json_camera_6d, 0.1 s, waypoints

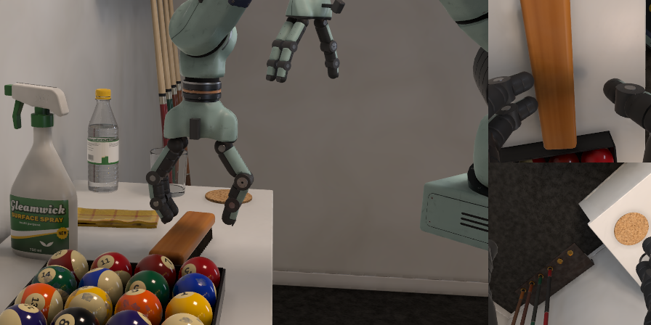R 135 -199 1535, -5 97 22, -73 12 -67, 152, tips 0 -92 177, 15 90 178, -15 90 178. L -71 75 1118, -4 98 22, 98 7 -16, 75, tips 0 49 176, 15 -48 178, -15 -48 178. Camera 403, 4 -97 -22
{"right": {"position": [0.135, -0.199, 1.535], "rotation": [0.677, 0.192, -0.711, -0.735, 0.116, -0.668], "gripper": 0.152, "thumb": [0.000, -0.092, 0.177], "index": [0.015, 0.090, 0.178], "middle": [-0.015, 0.090, 0.178]}, "left": {"position": [-0.071, 0.075, 1.118], "rotation": [0.173, -0.209, 0.962, 0.984, 0.073, -0.161], "gripper": 0.075, "thumb": [0.000, 0.049, 0.176], "index": [0.015, -0.048, 0.178], "middle": [-0.015, -0.048, 0.178]}}

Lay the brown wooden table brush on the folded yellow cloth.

{"right": {"position": [0.135, -0.199, 1.535], "rotation": [0.677, 0.191, -0.711, -0.735, 0.117, -0.668], "gripper": 0.152, "thumb": [0.000, -0.092, 0.177], "index": [0.015, 0.090, 0.178], "middle": [-0.015, 0.090, 0.178]}, "left": {"position": [-0.089, 0.094, 1.120], "rotation": [0.158, -0.207, 0.965, 0.986, 0.078, -0.145], "gripper": 0.068, "thumb": [0.000, 0.048, 0.176], "index": [0.015, -0.047, 0.178], "middle": [-0.015, -0.047, 0.178]}}
